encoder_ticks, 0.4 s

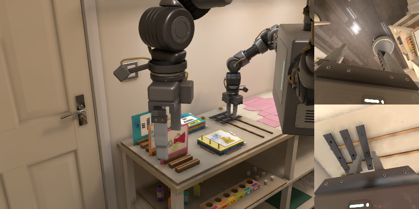R joints 29 87 -66 96 -54 -6 46, 291 -624 837, 0 0 -100, -77 64 0, 31. L joints -7 134 10 112 -71 39 126, 384 501 1247, 0 0 -100, 0 -100 0, 110. Torso joints 812. Base. Camera 258 1029 1521, 25 -90 -35, -97 -25 -4
2379,3040,1299,3143,1437,1978,2571,31,1963,3567,2163,3322,1245,2494,3480,110,812,0,0,2048

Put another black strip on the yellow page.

2369,3028,1293,3126,1453,1975,2562,31,1963,3567,2163,3322,1245,2494,3480,110,812,0,0,2048
